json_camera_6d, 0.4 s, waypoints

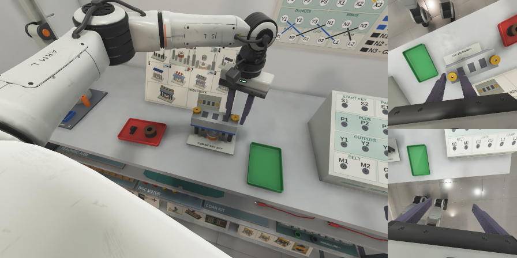R 370 155 233, 0 65 76, 87 37 -32, 128. L 137 -39 552, 0 65 76, -86 -38 33, 40. Base. Head 29 49. Camera 532, 0 -65 -76
{"right": {"position": [0.370, 0.155, 0.233], "rotation": [0.491, -0.660, 0.569, 0.871, 0.372, -0.320], "gripper": 0.128}, "left": {"position": [0.137, -0.039, 0.552], "rotation": [-0.506, 0.654, -0.563, -0.863, -0.382, 0.332], "gripper": 0.040}, "base": [0.000, 0.000, 0.000], "head": [0.513, 0.860]}

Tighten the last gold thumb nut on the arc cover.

{"right": {"position": [0.370, 0.155, 0.233], "rotation": [0.491, -0.660, 0.569, 0.871, 0.372, -0.320], "gripper": 0.128}, "left": {"position": [0.136, -0.046, 0.541], "rotation": [-0.506, 0.654, -0.563, -0.863, -0.382, 0.332], "gripper": 0.043}, "base": [0.000, 0.000, 0.000], "head": [0.512, 0.859]}
